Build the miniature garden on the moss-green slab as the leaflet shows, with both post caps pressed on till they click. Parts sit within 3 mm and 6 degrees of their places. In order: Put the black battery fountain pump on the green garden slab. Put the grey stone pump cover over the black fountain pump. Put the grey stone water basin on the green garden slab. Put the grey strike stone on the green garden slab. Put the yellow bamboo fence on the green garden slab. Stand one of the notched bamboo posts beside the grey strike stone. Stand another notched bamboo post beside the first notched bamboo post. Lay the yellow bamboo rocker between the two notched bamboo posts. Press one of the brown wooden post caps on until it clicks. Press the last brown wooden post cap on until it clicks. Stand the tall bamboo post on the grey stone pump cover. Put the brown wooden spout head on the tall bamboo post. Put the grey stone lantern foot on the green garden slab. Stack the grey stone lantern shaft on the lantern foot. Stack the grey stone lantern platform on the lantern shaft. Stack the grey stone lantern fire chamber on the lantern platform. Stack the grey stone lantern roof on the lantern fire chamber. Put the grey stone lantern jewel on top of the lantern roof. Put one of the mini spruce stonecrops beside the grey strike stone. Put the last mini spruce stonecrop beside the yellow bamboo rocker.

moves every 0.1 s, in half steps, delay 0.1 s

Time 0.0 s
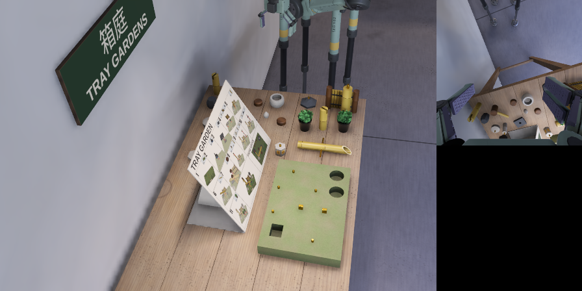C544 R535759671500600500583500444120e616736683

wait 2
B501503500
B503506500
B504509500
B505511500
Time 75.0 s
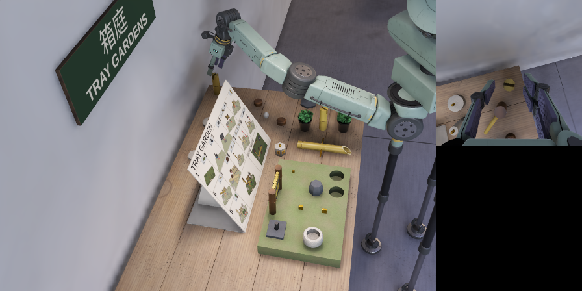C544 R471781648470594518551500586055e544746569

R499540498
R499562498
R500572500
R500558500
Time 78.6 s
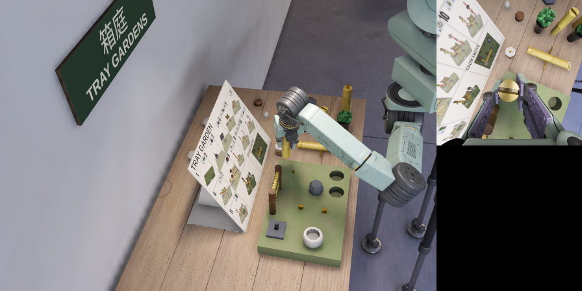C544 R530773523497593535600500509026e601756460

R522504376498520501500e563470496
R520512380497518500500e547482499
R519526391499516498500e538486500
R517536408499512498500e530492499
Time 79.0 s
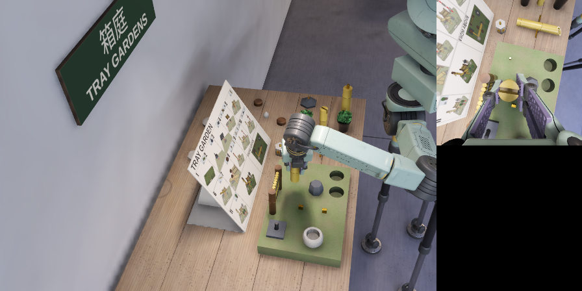C544 R534774496502593536600500494026e616749458

R510538439498508501500e518506496
R505534468498506501500
R501520489
R499506498
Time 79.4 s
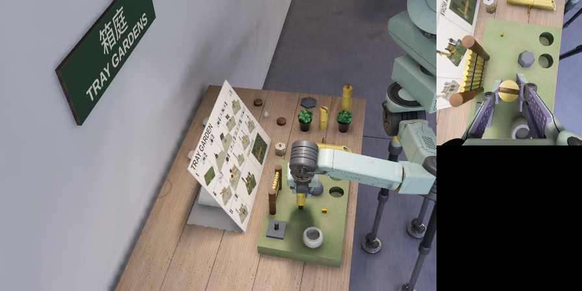C544 R536782482504593536599500487026e620750458

hold
hold
hold
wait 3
R500504500500502500500
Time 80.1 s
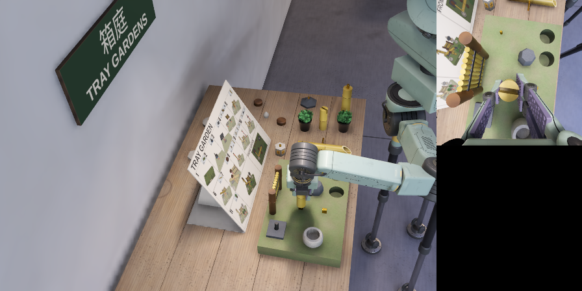C544 R536782481504594535599500487026e620751457

R500506500
R501508502
R500508500
R502510499
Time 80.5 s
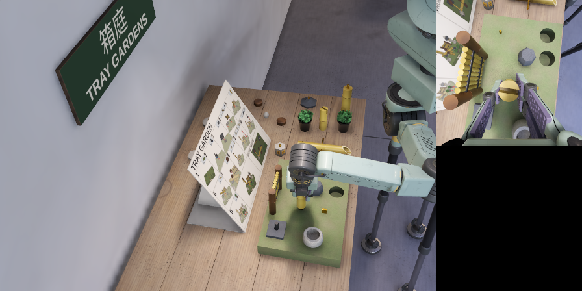C544 R536784482505594535599500486026e620751457

R500510500
R500510500
R500510500
R500510500
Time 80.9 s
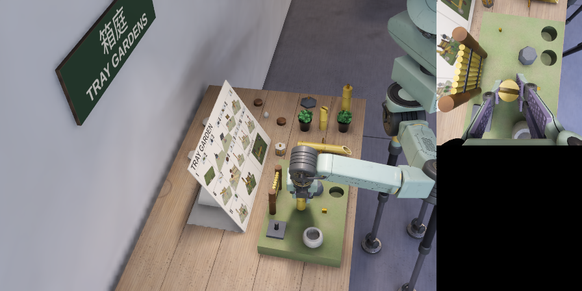C544 R536786481505594535599500486026e620752457

R500508500
R500508500
R500506500
hold
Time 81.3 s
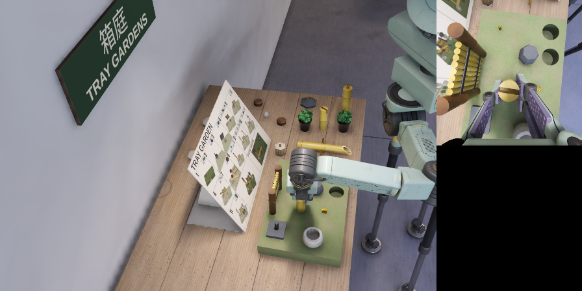C544 R536788481505594535599500486026e621754457

hold
R500500500
hold
hold
R500500500500500500513
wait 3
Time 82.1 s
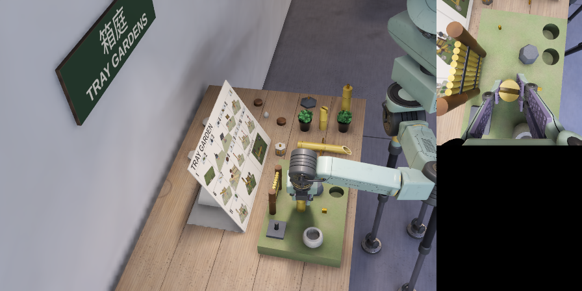C544 R536788481505594535599500486030e621754457

hold
hold
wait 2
R500490500
R500474500
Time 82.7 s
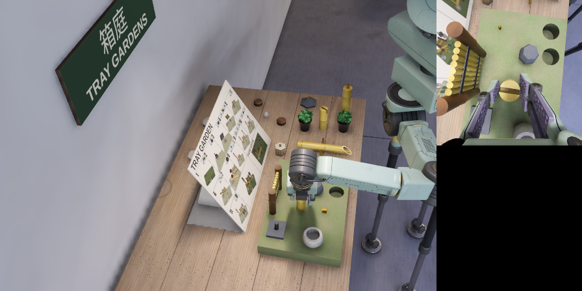C544 R536788481505594535599500486040e621754457

R501452502
R501430502
R506428518497496500516
R515448549496490501500
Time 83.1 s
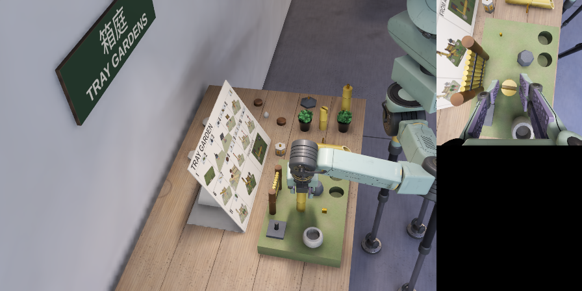C544 R536778482505594535599500486040e619749458

R525468580494484499500e531458514
R532486602492478499500e541456516
R536500617490472500500e537464514
R538506623489468499500e518484506
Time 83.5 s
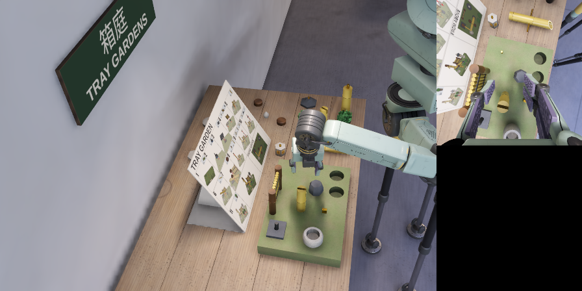C544 R541770497501595530600500498055e625740461

R537508621489466499500e493498501
R535510622488464497500e470498501
R537510621489464496500e449490507
R538508620489464496500e425490511
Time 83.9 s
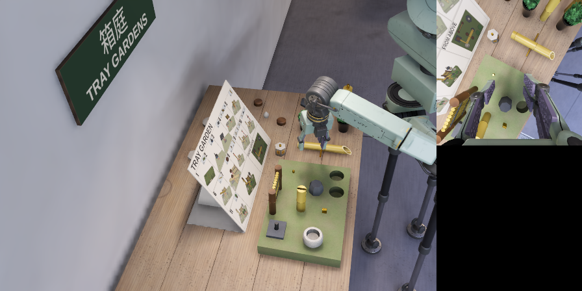C544 R550771524495598520597500523055e624736462

R537508618488464494500e397492517
R535508620489464493500e375488532
R537508621491466492500e365486548
R538508623492468493500e355486568
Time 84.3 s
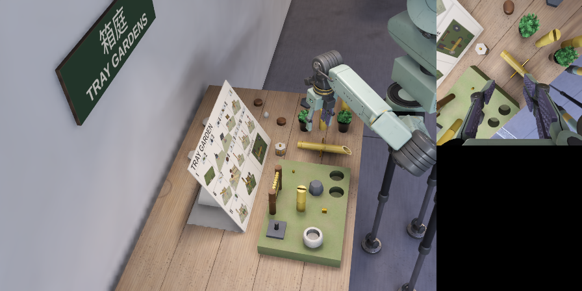C544 R558773550495600508587501549055e604733467

R537514618492472493500e359490583
R534520611495476494500e369498592
R528524587496482495500e395510583
R518526555499490496500e425526556
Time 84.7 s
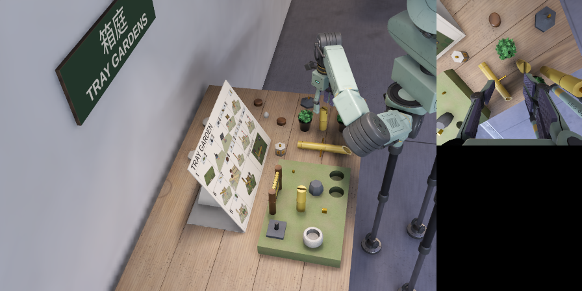C544 R567776575498600501575501566056e575730485

R508522527500494497500e455526527
R501510512e482514509
R501502504
hold
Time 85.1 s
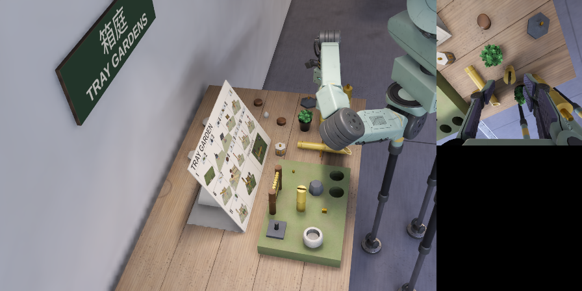C544 R569780582500600499571500570056e564733494

hold
hold
R500520500500500500488
R500542500
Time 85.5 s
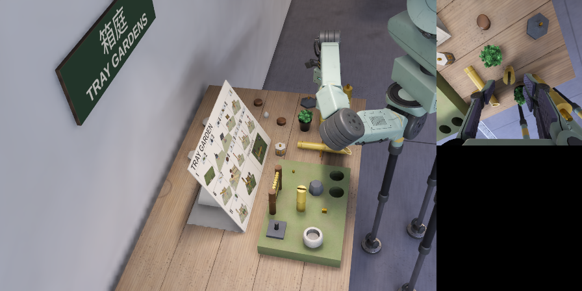C544 R569781583500600500571500570055e564734494

R498560501
R498570501
R500560500
R502536499501500502460
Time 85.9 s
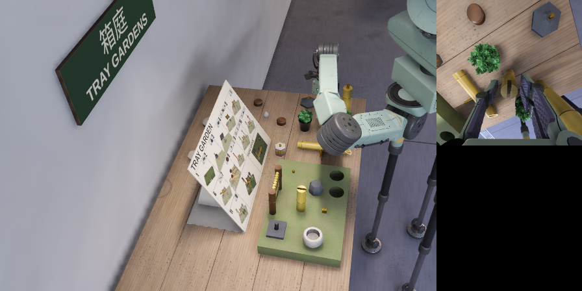C544 R569794583500600499571500570043e562737493

R502516499501500502460
R500508500500500500460
hold
hold
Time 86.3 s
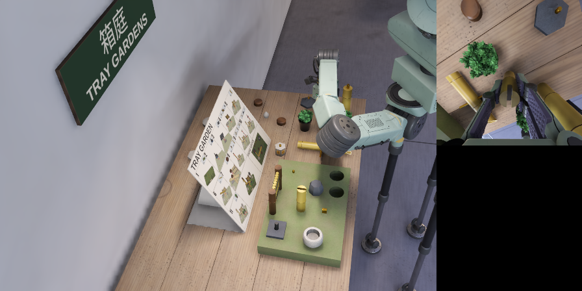C544 R569798583500600500571500570027e562739493

R499482498
R498464491
R495452461500496500500
R490450426500490500500e552520434
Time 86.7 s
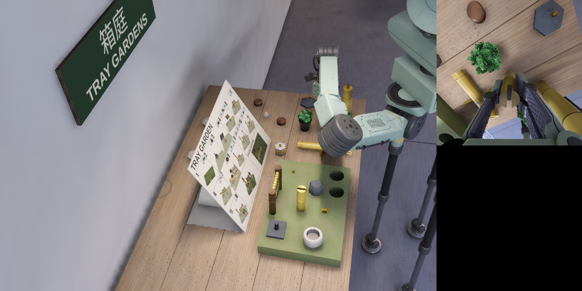C544 R569793581500600500571500570026e563738492

R485458397500486500500
R484470383499486498500
R485474377499482498500e620520416
R484476373497480500500e642496429
